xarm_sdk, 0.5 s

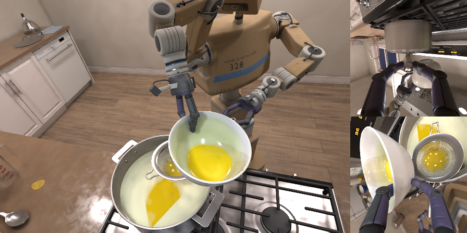R 418 -509 1229, 53 -13 -84, -85 -6 -52, 0, tips 0 -5 145, 0 11 144. L 367 -326 1096, 16 -98 -14, 99 16 -1, 14, tips 0 15 145, 0 -16 145. Camera 751 -677 1631, -68 26 -69, 47 87 -13
right.set_servo_cartesian([417.7, -509.1, 1229.4, -148.2, -8.1, -90.9])
right.set_gripper_position(0)
right.move_thumb(0.0, -5.2, 144.8)
right.move_index(0.0, 11.1, 143.9)
left.set_servo_cartesian([366.5, -325.5, 1095.9, -177.0, 81.9, 102.2])
left.set_gripper_position(94)
left.move_thumb(0.0, 14.6, 145.0)
left.move_index(0.0, -16.0, 145.4)

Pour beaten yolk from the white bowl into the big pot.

right.set_servo_cartesian([514.0, -450.0, 1212.1, -140.3, -5.0, -94.9])
right.move_thumb(0.0, 22.6, 125.1)
right.move_index(0.0, -24.1, 120.3)
left.set_servo_cartesian([366.5, -325.4, 1096.0, -177.5, 81.9, 101.8])
left.set_gripper_position(1)
left.move_thumb(0.0, -14.7, 127.8)
left.move_index(0.0, 25.7, 118.9)
